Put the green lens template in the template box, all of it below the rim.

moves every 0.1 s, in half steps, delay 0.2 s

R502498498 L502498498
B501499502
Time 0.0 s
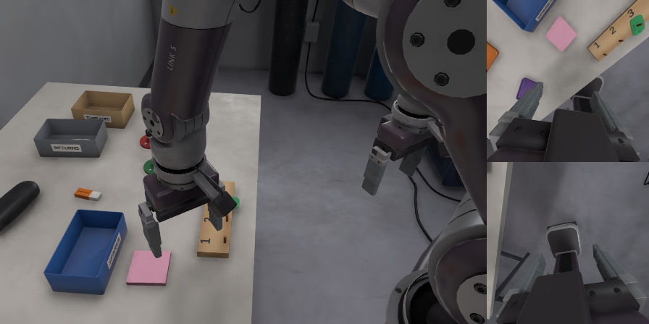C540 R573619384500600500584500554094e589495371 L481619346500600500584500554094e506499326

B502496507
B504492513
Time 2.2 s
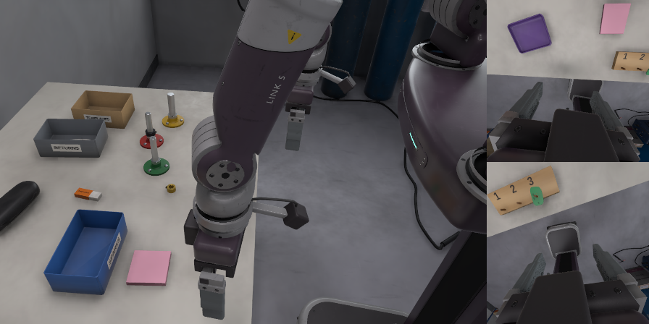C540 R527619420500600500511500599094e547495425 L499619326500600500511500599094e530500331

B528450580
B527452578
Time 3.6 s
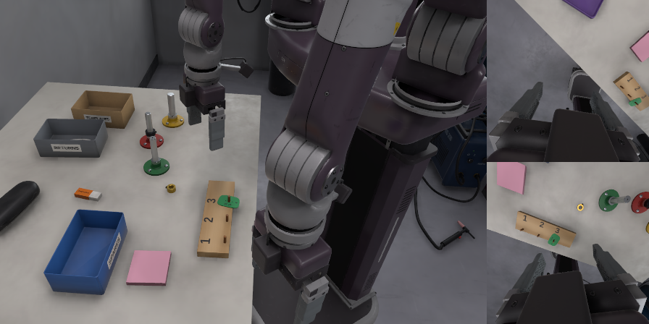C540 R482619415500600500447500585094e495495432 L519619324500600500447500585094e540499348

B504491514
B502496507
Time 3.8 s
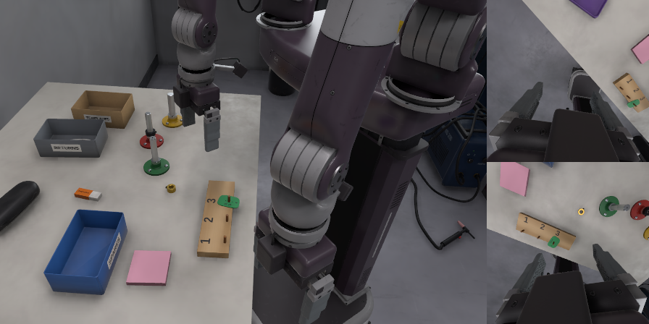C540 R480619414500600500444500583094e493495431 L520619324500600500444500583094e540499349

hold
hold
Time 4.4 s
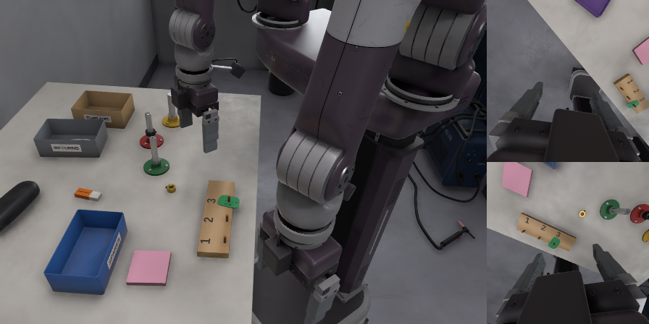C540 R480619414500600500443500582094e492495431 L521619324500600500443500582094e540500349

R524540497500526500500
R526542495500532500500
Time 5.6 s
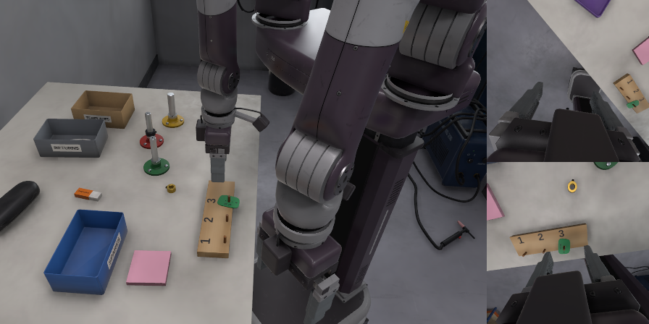C540 R493641410500600500508500600062e495514415 L521619324500600500443500582094e540499349

R526536495500520500500
R516522498498512500500
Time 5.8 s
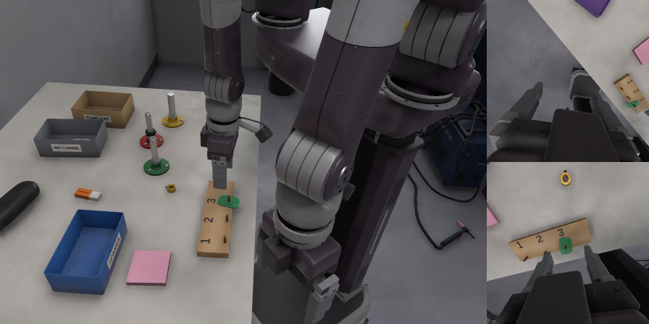C540 R496645409500600501520499598062e496518412 L521619324500600500443500582094e540499349

hold
hold
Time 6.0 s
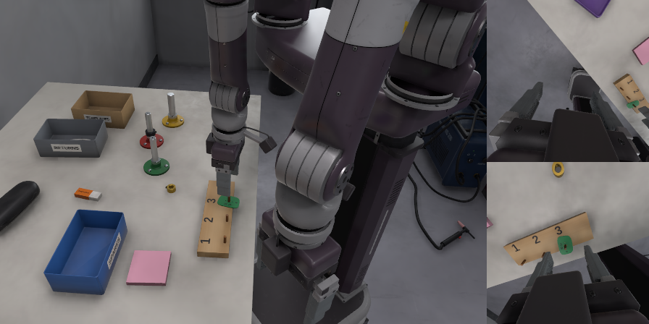C540 R498648408500600501525499597062e498521410 L521619324500600500443500582094e540499349

hold
hold
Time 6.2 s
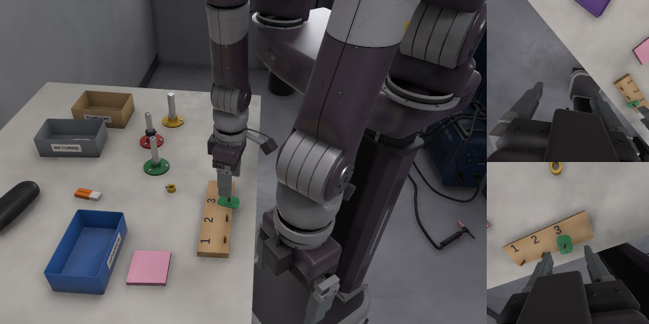C540 R498648409500600500525500597062e497521410 L521619324500600500443500582094e540499349

hold
hold
hold
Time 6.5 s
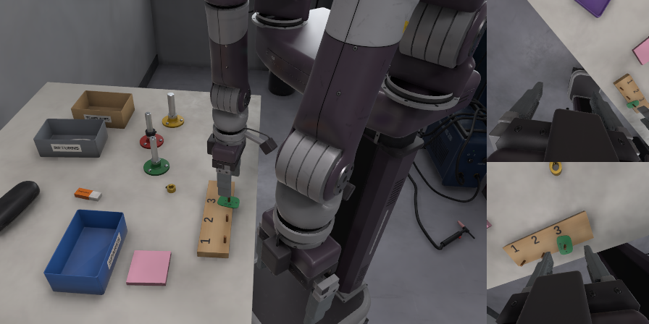C540 R498648409500600500525500597062e497521410 L521619324500600500443500582094e540499349

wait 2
R502514498
R502532494500498500500
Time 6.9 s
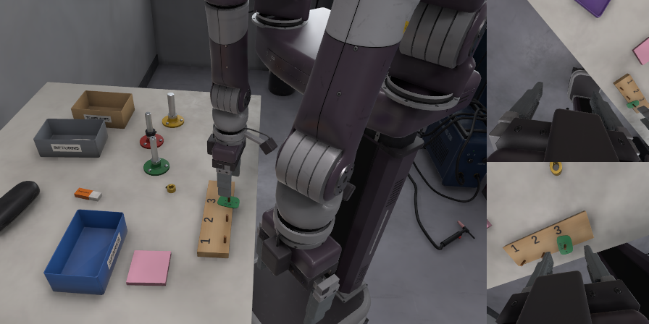C540 R498648409500600500525500597062e497521410 L521619324500600500443500582094e540499349

R502540494
R502538496
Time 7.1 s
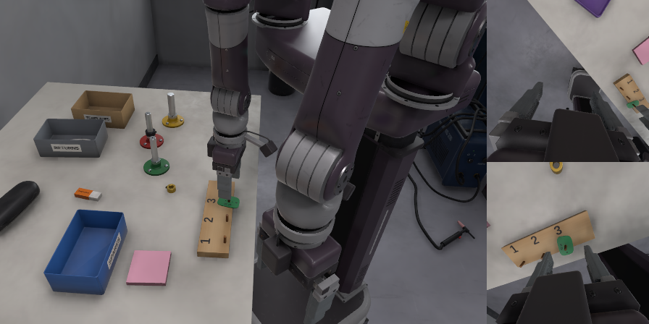C540 R498652408500600500524500597062e497525409 L521619324500600500443500582094e540499349

R500530498
R500520500
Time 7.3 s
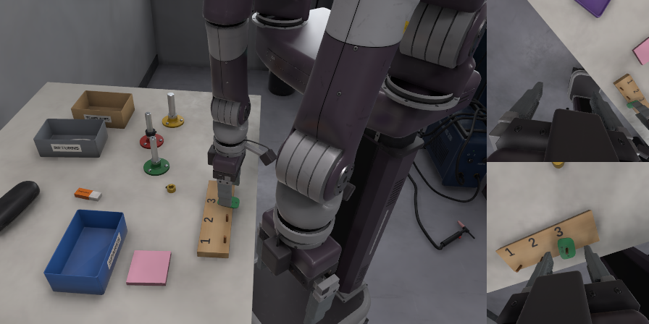C540 R498657407500600500524499597062e497529408 L521619324500600500443500582094e540499349

R500510502
hold
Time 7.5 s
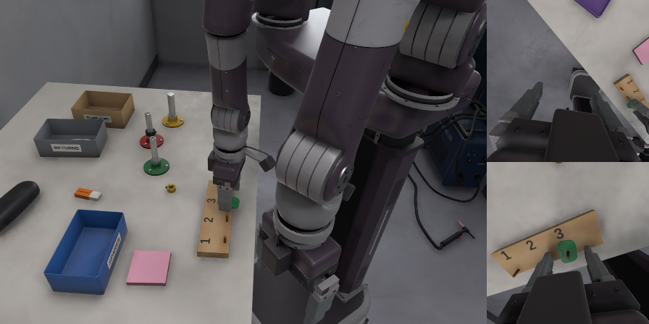C540 R498659407500600500524500597062e497532407 L521619324500600500443500582094e540499349

hold
hold
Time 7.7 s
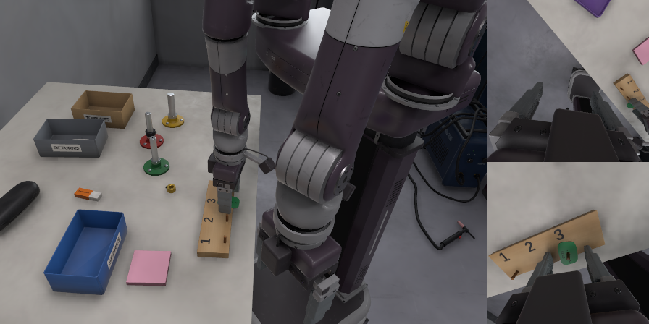C540 R498660407500600500524500597062e497533407 L521619324500600500443500582094e540499349

hold
R502500502
R502504502
R500506502
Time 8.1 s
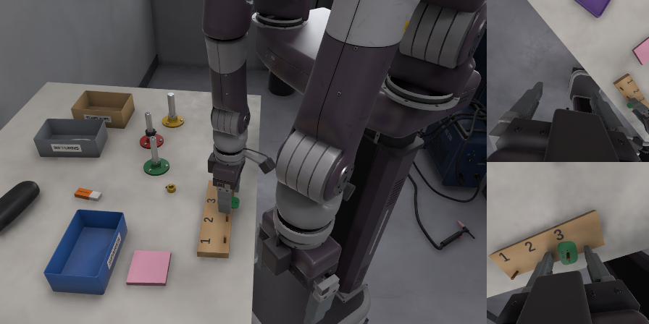C540 R498660407500600500524500597062e497533407 L521619324500600500443500582094e540499349

R500506502
R500498502
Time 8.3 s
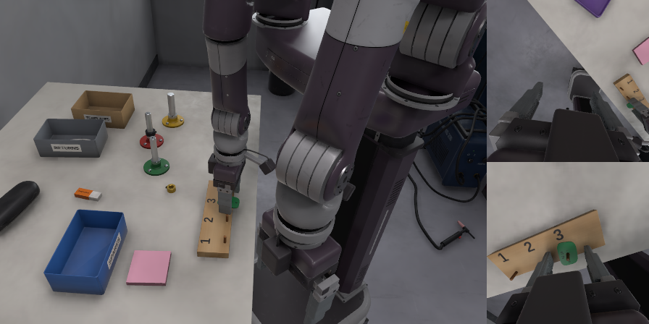C540 R498661407500600500524500597062e497533407 L521619324500600500443500582094e540499349

hold
hold
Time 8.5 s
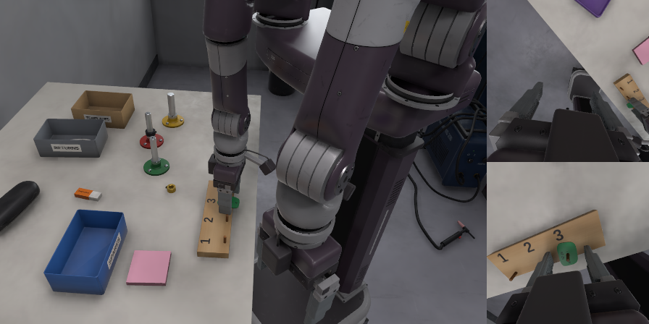C540 R498660407500600500524500597062e497533407 L521619324500600500443500582094e540499349

hold
hold
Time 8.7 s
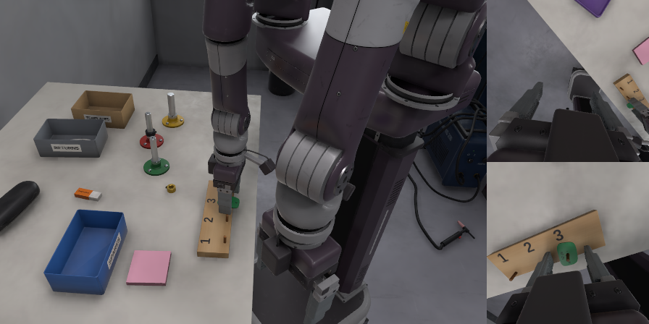C540 R498661407500600500524500597062e497533407 L521619324500600500443500582094e540500349

hold
R500498502500500500468
hold
